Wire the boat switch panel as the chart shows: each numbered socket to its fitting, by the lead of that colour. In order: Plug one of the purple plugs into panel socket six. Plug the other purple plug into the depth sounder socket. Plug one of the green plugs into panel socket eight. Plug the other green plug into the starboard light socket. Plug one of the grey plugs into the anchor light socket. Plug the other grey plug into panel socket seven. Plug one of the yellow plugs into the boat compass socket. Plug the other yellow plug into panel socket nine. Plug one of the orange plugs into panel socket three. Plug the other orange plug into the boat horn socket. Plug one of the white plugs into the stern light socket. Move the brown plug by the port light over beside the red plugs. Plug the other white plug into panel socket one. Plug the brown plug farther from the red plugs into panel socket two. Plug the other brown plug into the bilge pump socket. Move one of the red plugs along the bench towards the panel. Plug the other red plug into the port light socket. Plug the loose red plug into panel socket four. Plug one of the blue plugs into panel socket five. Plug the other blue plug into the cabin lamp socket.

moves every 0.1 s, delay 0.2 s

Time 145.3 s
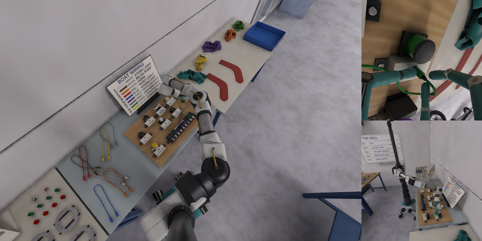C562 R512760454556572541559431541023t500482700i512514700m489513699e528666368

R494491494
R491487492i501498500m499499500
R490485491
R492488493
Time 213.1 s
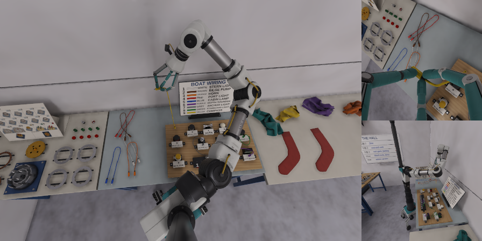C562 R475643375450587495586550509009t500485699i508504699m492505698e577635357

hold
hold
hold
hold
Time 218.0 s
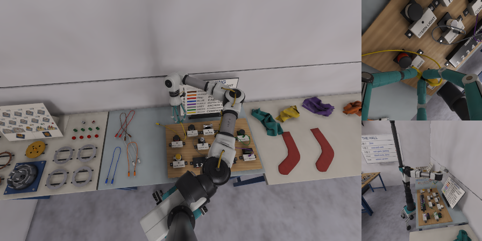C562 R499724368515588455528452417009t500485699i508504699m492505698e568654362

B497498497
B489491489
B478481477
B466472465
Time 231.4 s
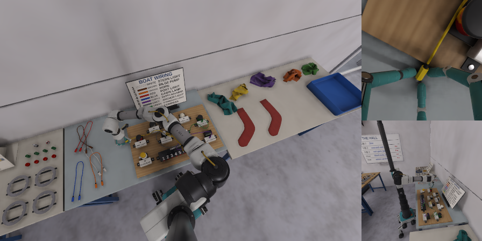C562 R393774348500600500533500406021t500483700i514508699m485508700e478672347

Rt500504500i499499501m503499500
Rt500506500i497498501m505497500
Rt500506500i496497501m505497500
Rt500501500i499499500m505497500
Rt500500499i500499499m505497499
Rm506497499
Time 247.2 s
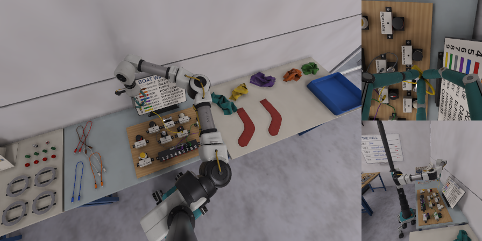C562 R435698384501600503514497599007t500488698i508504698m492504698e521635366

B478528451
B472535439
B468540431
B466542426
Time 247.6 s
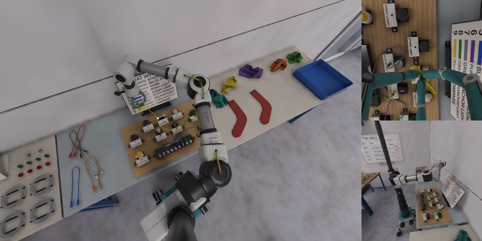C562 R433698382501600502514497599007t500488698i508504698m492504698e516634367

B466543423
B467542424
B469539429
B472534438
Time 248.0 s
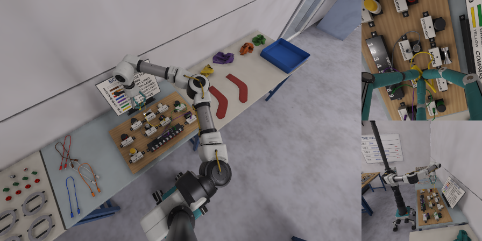C562 R434698383501600503514497599007t500488698i508504698m492504698e516634369

B476529449
B482521462
B489513476
hold
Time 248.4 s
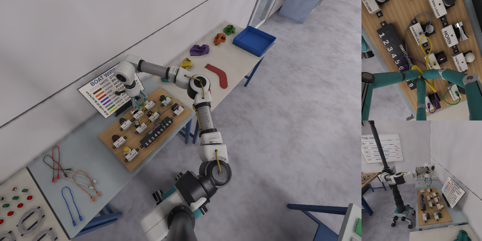C562 R435698385501600503514497599007t500488698i508504698m492504698e520635369

hold
hold
hold
hold
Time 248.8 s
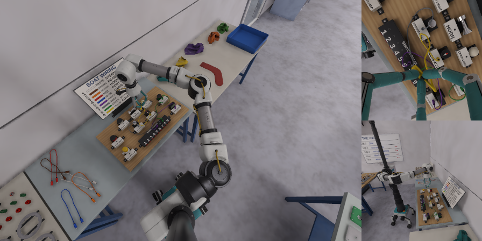C562 R436698385501600503514497599007t500488698i508504698m492504698e523635367

R498498495500500500500
hold
hold
R499498498
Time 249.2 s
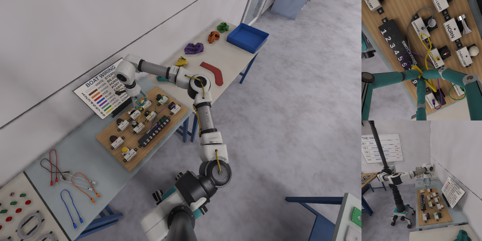C562 R435698384501600502514498599007t500488698i508504698m492504698e522635366

hold
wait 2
R514500502504494499500
R528501507508489499500
R542502511512484499500
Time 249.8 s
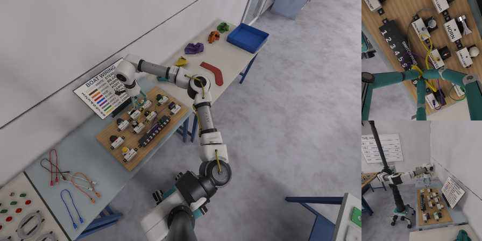C562 R435698384501600502514498599007t500488698i508504698m492504698e522635366

R548503513513482500500
R549505513513481500500
R547509513513481500500
R544517512513481501500
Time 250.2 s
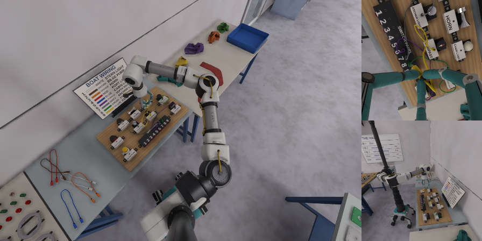C562 R446699388500599514498486599007t500488698i508504698m492504698e534634367

R540525510513481502500
R533535508513481503500
R526541505513481503500
R518547502513481504500e544522488
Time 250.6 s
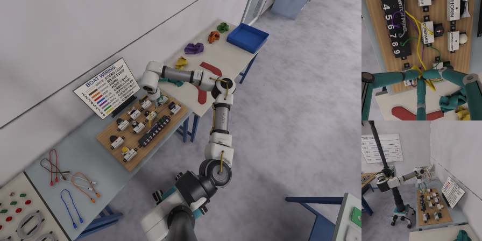C562 R461704394494596528477471593007t500488698i508504698m492504698e554637366

R512549500513481505500e541522487
R508551499512480506500e536522487
R506551498512480506500
R504552497512480507500
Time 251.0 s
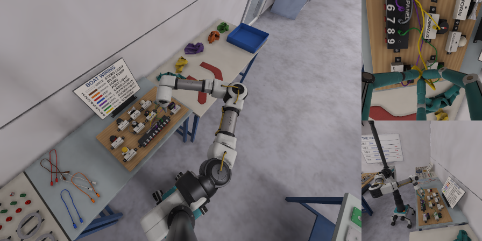C562 R467719397482590540459456580007t500488698i508504698m492504698e568645362

R503552497511481508500
R503551497510481509500
R504549498509482509500
R503543498508485507500
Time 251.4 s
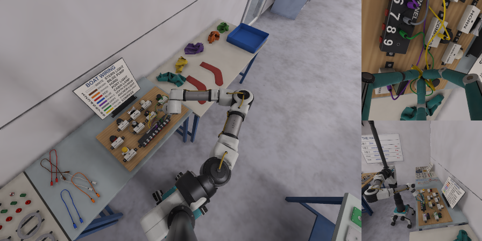C562 R468736397465582546446443562007t500488698i508504698m492504698e578652358

R502535498506490505500
R501522498503495503500
hold
R500502498500499501500
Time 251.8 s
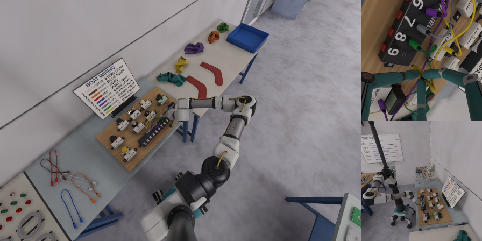C562 R467750397451574545442433547007t500488698i508504698m492504698e583659355

hold
hold
hold
R500503496503500501500
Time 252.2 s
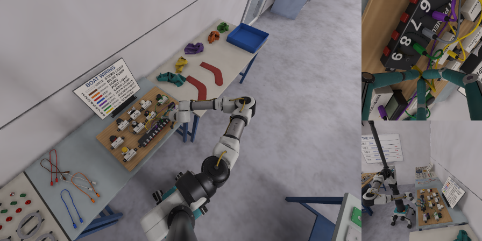C562 R468754397448573545442431544007t500488698i508504698m492504698e584660355

R501506493505500502500
R501508492
R500507495503500501500
R499506498
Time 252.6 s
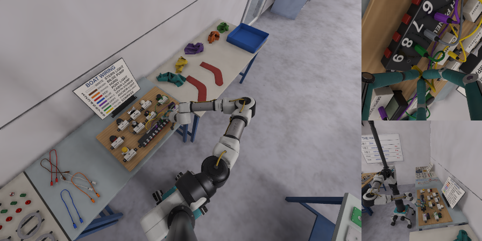C562 R468756396447571547443429542007t500488698i508504698m492504698e584661354

R499506498
R500505498
R501505498
R501504498
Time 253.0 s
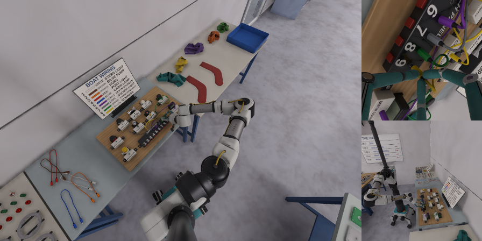C562 R468758396446569548443428541007t500488698i508504698m492504698e584662354

hold
hold
hold
R502504498
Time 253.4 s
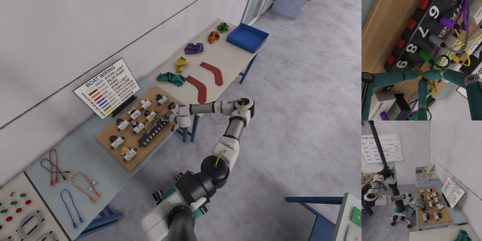C562 R468759396446569548443428540008t500488698i508506698m492506699e583663355

R504506497
R504509496
R504512496t500499502i494495498e500502500
R503514496m506495498e498502501
R504515497t500499501i495493498m506493498
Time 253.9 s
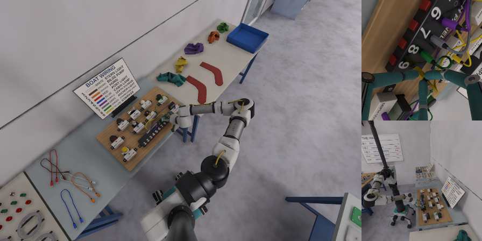C562 R468760396446569548444428540010t500488698i508508698m492507699e584663355

R504514497i495490498m506490497
hold
Ri495492498m507492497
hold
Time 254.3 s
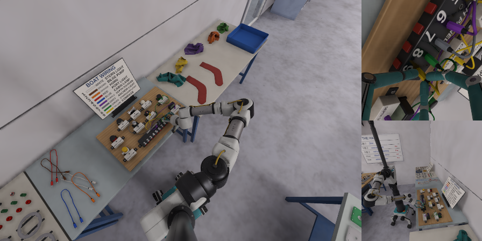C562 R469762396446568549444427540013t500487700i508510698m492510699e583664355

hold
hold
R499500501i498495499m504495499
R497493503i500499500m500499500
R496492503t500499500i501500500m499500500
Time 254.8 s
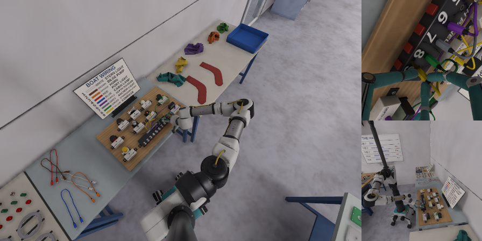C562 R469762396445568549444427540015t500487700i507512698m491512699e583664356

Rt500498500i501502500m498502500
Rt500497500i501503500m497503500
Rt500496500i502502500m497502500
R500498498i503500500m497500500
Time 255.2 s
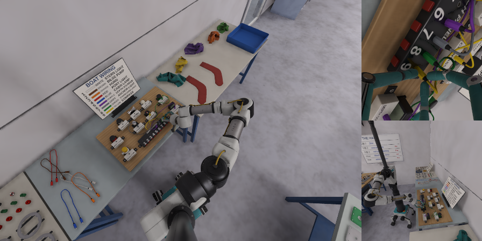C562 R468761396447569548443428541017t500486700i509512699m490512699e583663355

R500497498t500498500i504498501m497498501
R502495496i504497501m497497501
R505492494i504497501m498497500
R508488491
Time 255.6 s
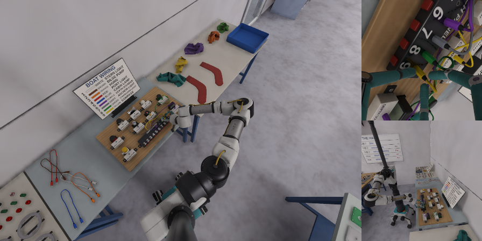C562 R468761396447570548443428541023t500482700i512513699m486512699e583663355

R510486489
R507489491
hold
hold
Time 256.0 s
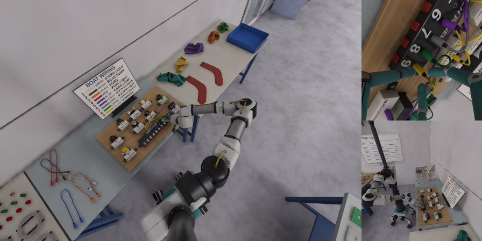C562 R471757394447570548443428541023t500482700i515510700m485509699e586662353

hold
hold
hold
hold
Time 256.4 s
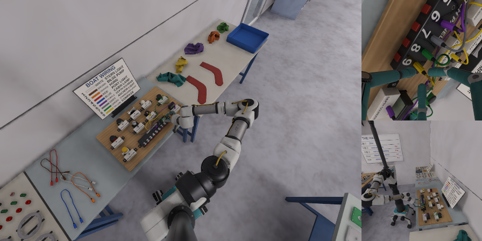C562 R471756393447570548443428541023t500482700i515509700m485509699e588661352

R499498498
hold
hold
R500499498
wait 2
R499488498
R498475497499501499500
R492462493495505495500
R485458484491508491500
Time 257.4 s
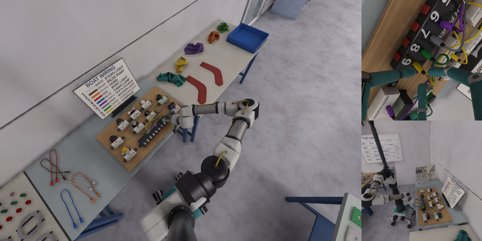C562 R472756392447570548443428541023t500482700i515509700m485509699e588661352

R473463473487510488500e462484524
R465473464485510486500
R460484459485511486500
R459491457484511486500
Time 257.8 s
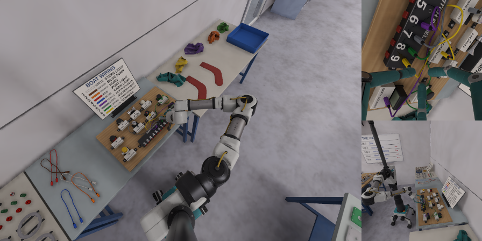C562 R468744389456577546442437551023t500482700i515510700m485509699e583657355

R459495456484512487500
R460497456484512488500
R460497457484512489500e429499512
R460498457483511490500e433499507
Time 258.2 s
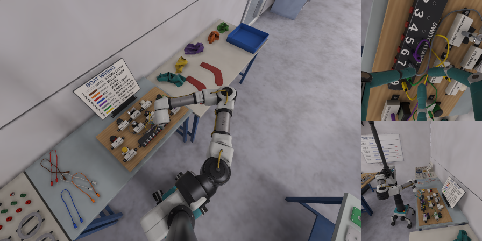C562 R455741372477592533441460570023t500482700i515510700m485509699e559654366

R460498458483511490500e436502503
R460499458482511491500
R461498459482512491500
R462498459482512492500
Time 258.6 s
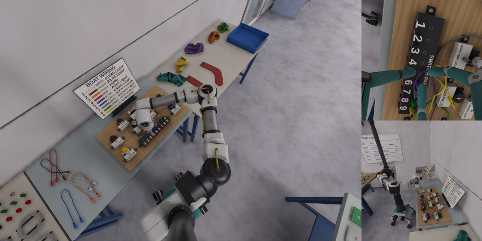C562 R443740357492598516448482584023t500482700i515510700m485509699e535653369

R464499461483511493500
R468499466485509495500
R479500477490506497500
R489499488
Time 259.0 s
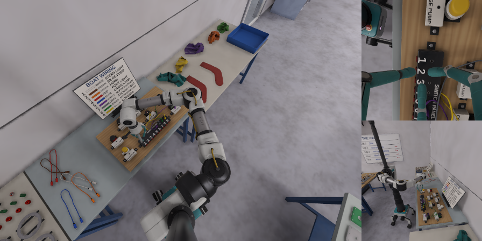C562 R431740342503600496459505591023t500482700i515510700m485509699e516657367

hold
hold
R500499499500500500500
R500499499
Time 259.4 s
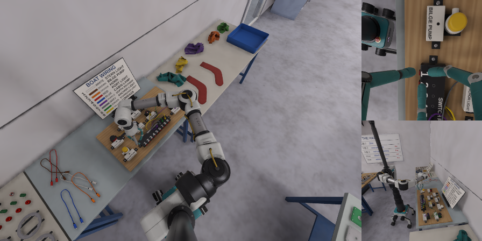C562 R427740338504599489463512592023t500482700i515510700m485509699e510659366

B501500503
B504500510
B507499522
B511499534
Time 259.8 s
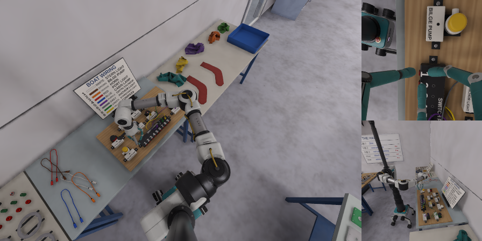C562 R427740338504599489463512592023t500482700i515510700m485509699e510659366

B516499546
B520499556
B522498565
B524498571
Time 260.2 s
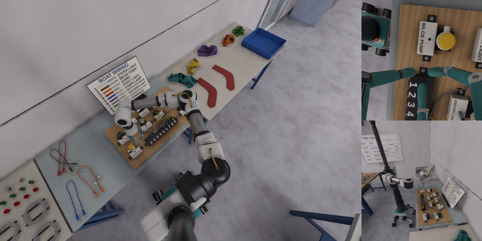C562 R427740338504599489463512592023t500482700i515510700m485509699e512659365

B526498577
B528498581
B528498582
B528499582
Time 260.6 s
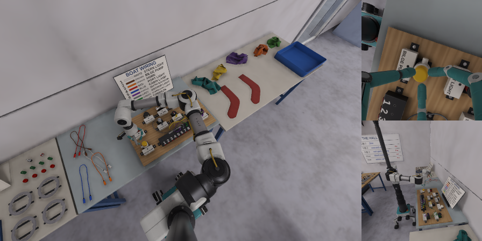C562 R427740338504599489463512592023t500482700i515510700m485509699e514659364

B527499580
B526499575
B524498569
B521498562
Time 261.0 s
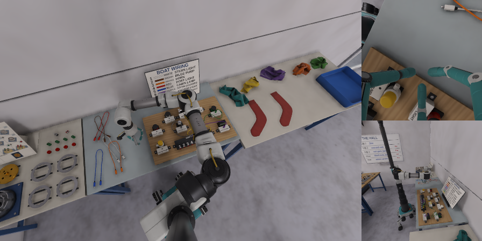C562 R427740337505599489463512592023t500482700i515510700m485509699e513659363

B518498553
B514499542
B510499531
B506500519
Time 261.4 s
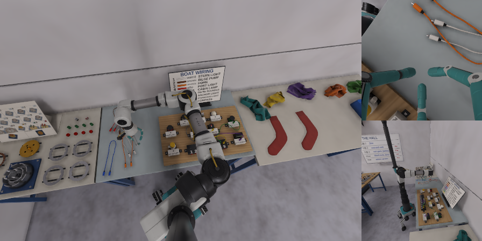C562 R427740338505599489463512592023t500482700i515510700m485509699e512659364

hold
hold
hold
R492499488496502498500 B500500500
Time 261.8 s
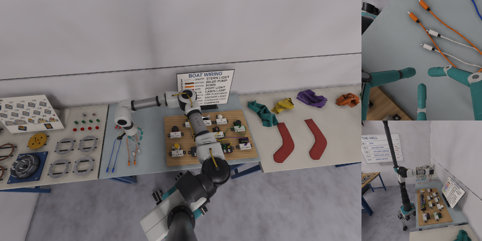C562 R427740338505599489463512592023t500482700i515510700m485509699e510659365

R483500478492505497500
R472501465487507495500
R468505460484509495500
R470517460482510495500
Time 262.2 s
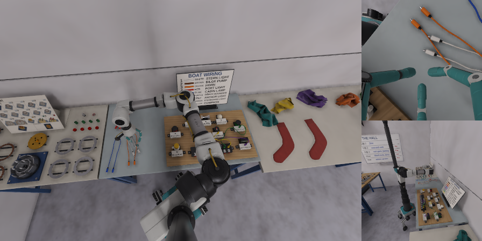C562 R424740333506598483466518593023t500482700i515510700m485509699e507660365

R474530466482510496500
R483541477483509496500
R490543488485508497500
R496538495490506498500
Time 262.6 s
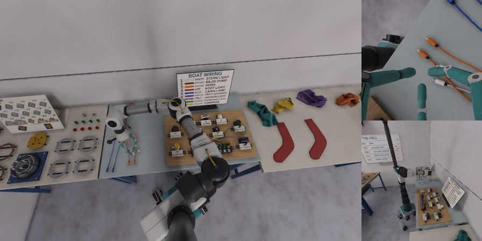C562 R416745321509593465477536590023t500482700i515510700m485509699e497670360

R499530498494504500500
R500517498
hold
R500501499
